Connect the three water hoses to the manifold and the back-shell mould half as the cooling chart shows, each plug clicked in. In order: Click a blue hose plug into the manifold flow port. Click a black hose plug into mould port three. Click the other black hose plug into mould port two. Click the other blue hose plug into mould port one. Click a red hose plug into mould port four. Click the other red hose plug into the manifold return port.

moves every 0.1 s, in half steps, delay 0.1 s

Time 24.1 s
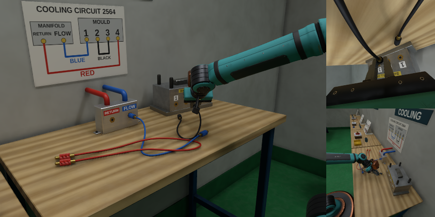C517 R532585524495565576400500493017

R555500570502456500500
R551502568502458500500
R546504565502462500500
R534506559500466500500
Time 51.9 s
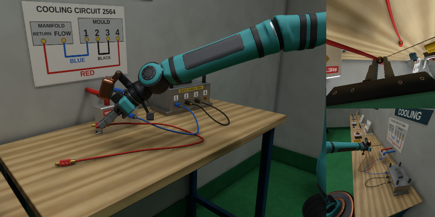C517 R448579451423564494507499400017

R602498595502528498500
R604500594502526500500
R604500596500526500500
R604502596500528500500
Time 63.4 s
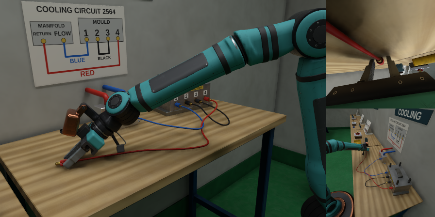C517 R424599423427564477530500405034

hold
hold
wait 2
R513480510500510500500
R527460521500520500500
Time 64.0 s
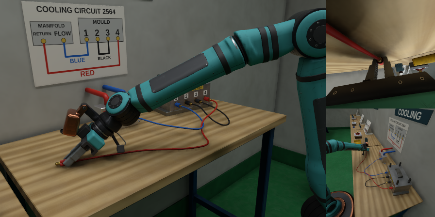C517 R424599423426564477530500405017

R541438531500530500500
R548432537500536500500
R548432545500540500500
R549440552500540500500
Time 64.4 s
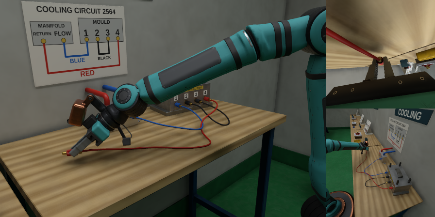C517 R430591427424564488515500401017

R549448561500542500500
R552458574502544500500
R553468584502548500500
R556480597502548500500
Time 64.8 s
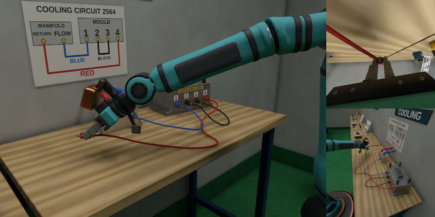C517 R438582437423564507490499400017

R554490604500550500500
R556496610500548500500
R555504610500550500500
R552512613502548499500
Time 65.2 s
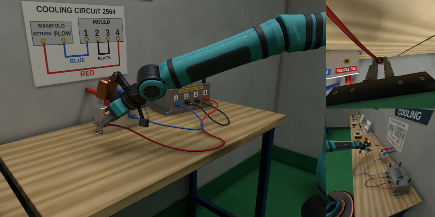C517 R447579454429564529462499407017

R546520607502548499500
R531534596501548497500
R514542577499544498500
R498540558500534500500
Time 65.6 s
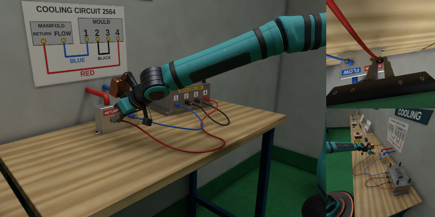C517 R455583473440564548438499422017

R492528542501520499500
R494514523501510499500
R499504510
hold
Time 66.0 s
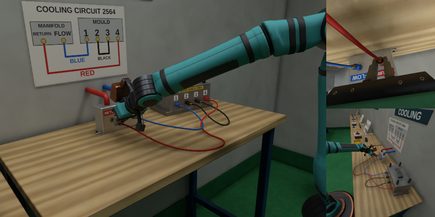C517 R454589482448564557426500432017

hold
R497498506
R492496512500500503500
R488496516
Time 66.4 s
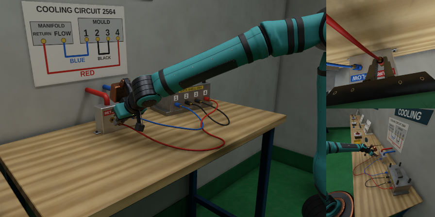C517 R453589482449564557426500433017

R487496518
R485496519
R483498522
R479496527
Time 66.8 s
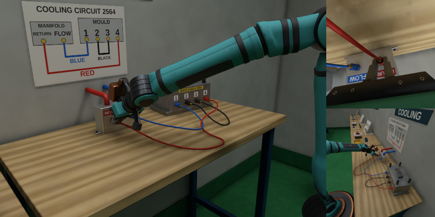C517 R451589485448564557426499433017

R476498530
R479498527
R480498522504500504500
R496498507
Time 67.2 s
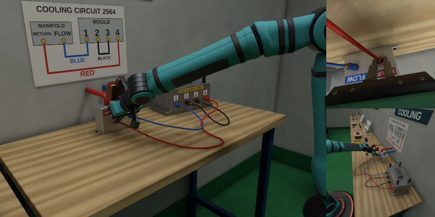C517 R449589487449565556426500433017

R504498498
R505496497
R506496497
R506496500
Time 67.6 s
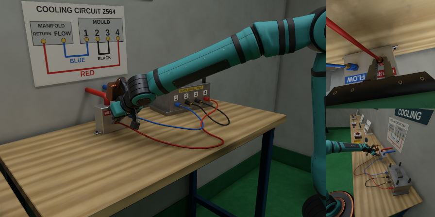C517 R449589487448564557426500433017

hold
hold
R506496500501500501517
hold
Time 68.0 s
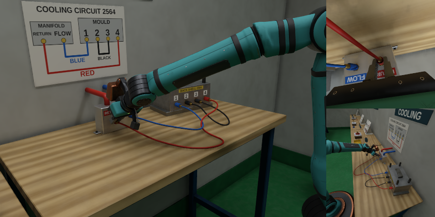C517 R449589487448564557426500433018

hold
hold
R504488496
R512468487
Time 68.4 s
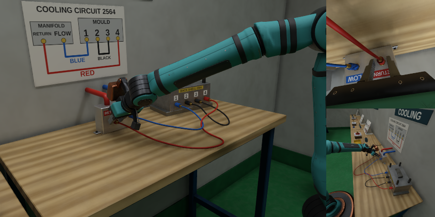C517 R450589486448563557426500433034

R529444480499506499500
R551426476499516499500
R570418479497526497500
R584416482497532497500
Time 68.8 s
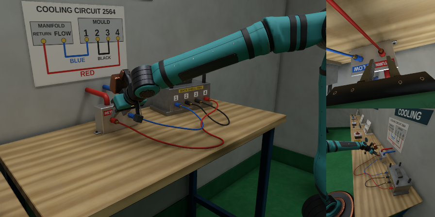C517 R456579483451564560422500437034

R589418483497534498500
R592418484497536498500
R592418484495536497500
R591420484495536497500
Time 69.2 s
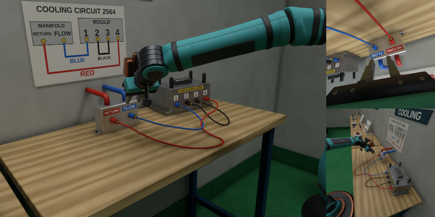C517 R471565480465566567411500454034

R583428484496532498500
R569440485496528498500
R548456492498520499500
R527476496
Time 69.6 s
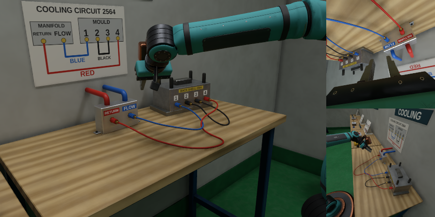C517 R484553477478568570404499471034

hold
hold
hold
hold
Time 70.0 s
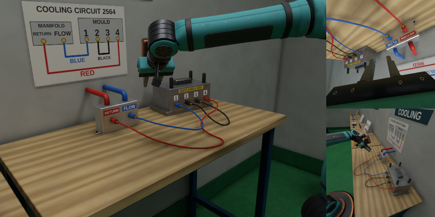C517 R486551477481568571403499474034

hold
hold
hold
hold
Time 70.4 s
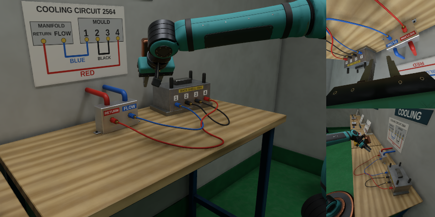C517 R486551477481568571403499474034

hold
hold
hold
hold
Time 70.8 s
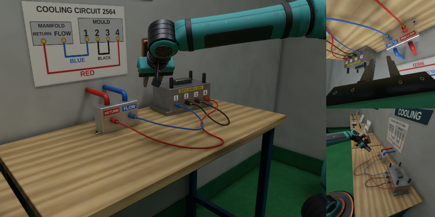C517 R486551477481568571403499474034

done
